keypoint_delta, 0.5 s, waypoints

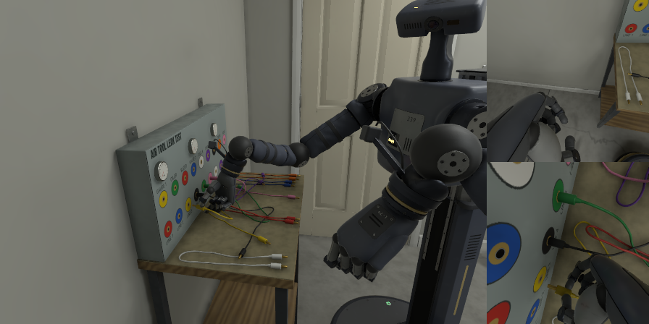R -146 442 781, -65 44 -63, 11 87 49, 2, tips 18 34 107, 20 57 109, 6 45 62, -10 44 55, -22 42 50. L 171 330 404, 16 89 42, 90 -31 32, 11, tips 17 -28 106, 18 -65 108, 7 -43 75, -10 -40 66, -22 -39 60. Base. Camera 1369, -2 35 94, 100 5 0

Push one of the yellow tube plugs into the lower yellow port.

R493499509503504499502496494t501514492i501487491m500500500r500500500l500500500 L500500500504499501496502498t500501500i500499500r500500501l500500500 B500500500
